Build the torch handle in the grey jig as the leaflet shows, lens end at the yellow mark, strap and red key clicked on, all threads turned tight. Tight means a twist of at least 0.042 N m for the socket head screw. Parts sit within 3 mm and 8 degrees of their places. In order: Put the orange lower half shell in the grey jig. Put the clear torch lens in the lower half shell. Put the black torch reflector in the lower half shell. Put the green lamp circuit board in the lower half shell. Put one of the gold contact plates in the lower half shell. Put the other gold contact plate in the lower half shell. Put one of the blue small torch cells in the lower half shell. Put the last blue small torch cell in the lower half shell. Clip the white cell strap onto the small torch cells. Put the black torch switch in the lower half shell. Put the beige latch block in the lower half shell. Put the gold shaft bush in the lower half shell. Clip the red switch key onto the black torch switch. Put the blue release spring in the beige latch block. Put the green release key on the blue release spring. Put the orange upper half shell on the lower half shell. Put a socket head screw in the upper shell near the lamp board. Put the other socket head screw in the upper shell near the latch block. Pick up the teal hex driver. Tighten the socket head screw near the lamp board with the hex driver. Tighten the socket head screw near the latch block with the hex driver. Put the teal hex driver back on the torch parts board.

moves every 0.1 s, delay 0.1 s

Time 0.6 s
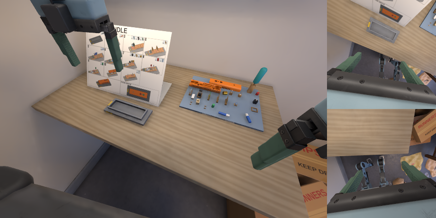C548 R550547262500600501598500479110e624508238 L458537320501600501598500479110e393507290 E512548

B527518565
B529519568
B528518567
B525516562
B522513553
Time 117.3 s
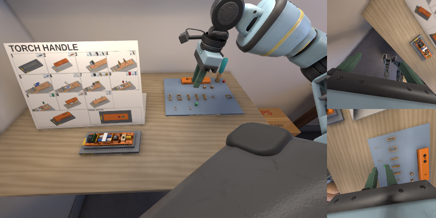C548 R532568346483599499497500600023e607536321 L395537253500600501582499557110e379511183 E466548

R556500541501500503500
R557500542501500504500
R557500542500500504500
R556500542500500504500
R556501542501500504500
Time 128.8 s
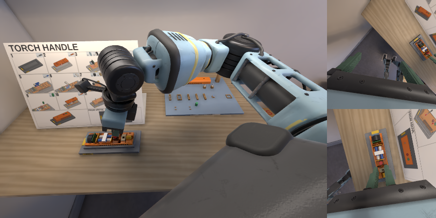C548 R463579301469595500497499600018e548537334 L395537253500600501582499557110e379511183 E466548

R537473519500500497500e537486502
R550482528500500496500e551490500
R558490535500500494500e559497497
R561496538500500494500e558502492
R561499538500500494500e556505488
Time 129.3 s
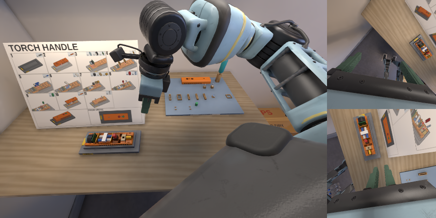C548 R488568315476597500497499600018e571531334 L395537253500600501582499557110e379511183 E466548

R561500539500500493500e554505485
R562501539500500493500e550502481
R561501539500500493500
R561500539501500493500
R562501540501500493500
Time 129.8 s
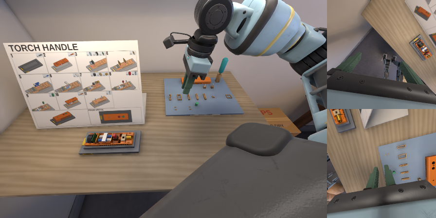C548 R522567336487599500497500600018e600533325 L395537253500600501582499557110e379510183 E466548

R562501540501500493500
R559504537500500494500
R553508534500500494500
R542515527501500495500
R530522520501500496500
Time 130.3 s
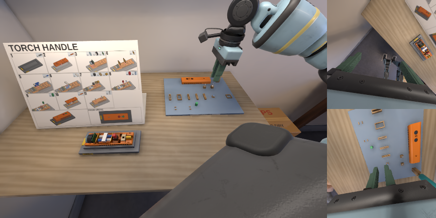C548 R553569355497600500496500600018e615536315 L395537253500600501582499557110e379511183 E466548

R516524511
R506523505
R501523501
R500523500
R500521500
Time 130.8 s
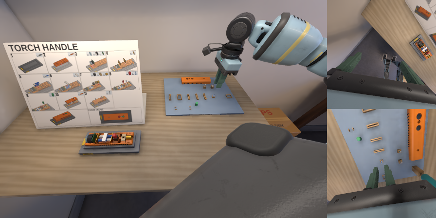C548 R559582359500600500496500600018e618538312 L395537253500600501582499557110e379511183 E466548

R500520500
R500516500
R500511500
hold
R500501500
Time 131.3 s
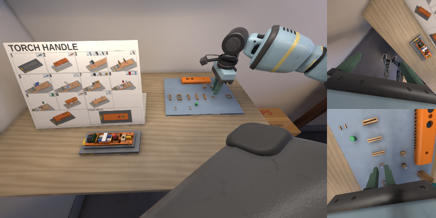C548 R559591359500600500496500600018e619540311 L395537253500600501582499557110e379511183 E466548

hold
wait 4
R500506500
R500511500
R500511500
R500508500
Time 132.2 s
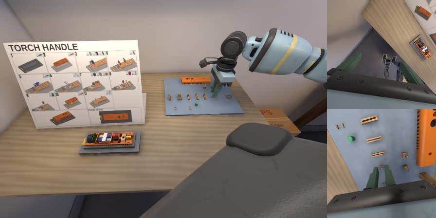C548 R559594359500600500496500600018e619540311 L395537253500600501582499557110e379511183 E466548

R500504500
hold
hold
R500500500500501500482
hold
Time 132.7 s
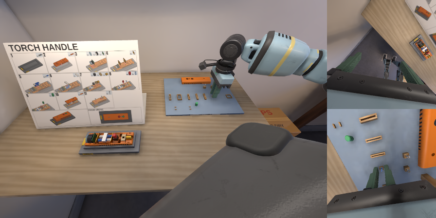C548 R559596359500600501497499600016e619541311 L395537253500600501582499557110e379511183 E466548

R500500500500500500500
hold
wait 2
R500492500
R498483499
R489480493
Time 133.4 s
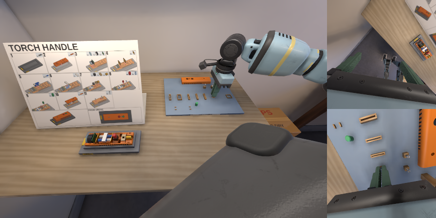C548 R559595359500600500497500600005e619540311 L395537253500600501582499557110e379511183 E466548

R477480486e492495508
R462484477e484495515
R449489469e477495520
R443493464
R440494463
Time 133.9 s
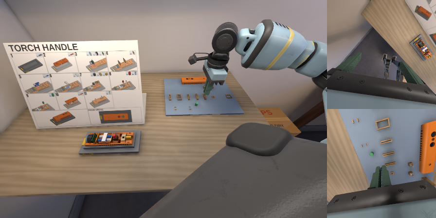C548 R546585352500600501497499600005e612538317 L395537253500600501582499557110e379511183 E466548

R439495462
R439495462e449496525
R439496462e442496523
R439495463e439496519
R441495463e436495513
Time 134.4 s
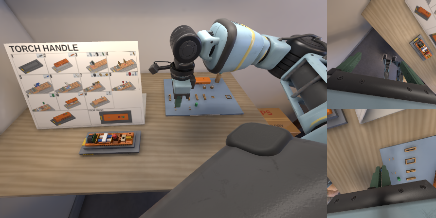C548 R509582329500600501497499600005e585536331 L395537253500600501582499557110e379510183 E466548

R440494463e433493507
R442498464e432496501
R445499466e438497496
R451501470e445497492
R462505477
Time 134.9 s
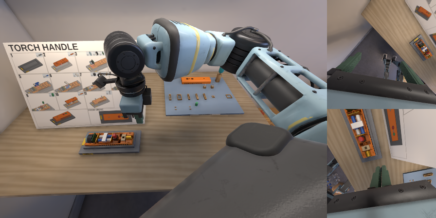C548 R477580308501600501497499600005e549534334 L395537253500600501582499557110e379510183 E466548

R475512485
R487517492
R495515497
R499511499
R500506500
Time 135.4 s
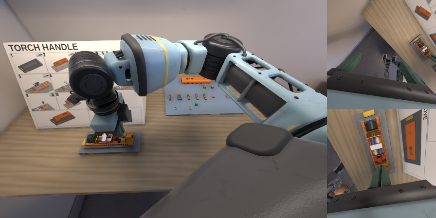C548 R464586301500600501497499600005e535537330 L395537253500600501582499557110e379510183 E466548

hold
hold
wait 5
R500502500
R500504500
R500505500
